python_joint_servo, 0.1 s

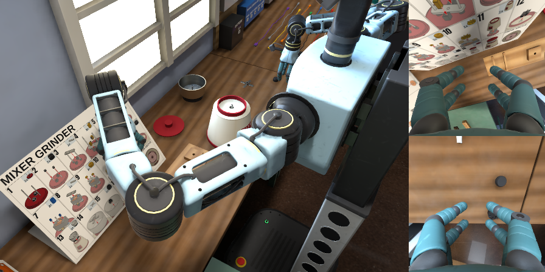R joints 86 108 -103 127 -99 76 -77, 300 -427 74, 0 1 -100, 13 -99 -1, 31, tips 18 -24 131, 19 24 131, -19 24 131, -19 -24 131. L joints 84 77 -75 110 -88 99 -70, 426 357 201, -1 0 -100, -23 -97 0, 43, tips 19 30 131, 19 -30 131, -19 -29 131, -19 30 131. Torso joints 667. Base. Camera -68 674 815, 42 -57 -70, -81 -58 0
right.servo_j([1.504, 1.877, -1.797, 2.221, -1.728, 1.326, -1.342])
right.gripper.move(0.031)
right.move_thumb(0.018, -0.024, 0.131)
right.move_index(0.019, 0.024, 0.131)
right.move_middle(-0.019, 0.024, 0.131)
right.move_ring(-0.019, -0.024, 0.131)
left.servo_j([1.472, 1.343, -1.316, 1.917, -1.532, 1.733, -1.230])
left.gripper.move(0.043)
left.move_thumb(0.019, 0.030, 0.131)
left.move_index(0.019, -0.030, 0.131)
left.move_middle(-0.019, -0.029, 0.131)
left.move_ring(-0.019, 0.030, 0.131)
torso.move(0.667)
base.move(0.000, 0.000, 0.000)

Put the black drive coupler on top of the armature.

right.servo_j([1.485, 1.974, -1.856, 2.147, -1.749, 1.244, -1.498])
right.gripper.move(0.032)
right.move_thumb(0.019, -0.024, 0.131)
left.servo_j([1.472, 1.342, -1.320, 1.917, -1.535, 1.729, -1.230])
torso.move(0.668)
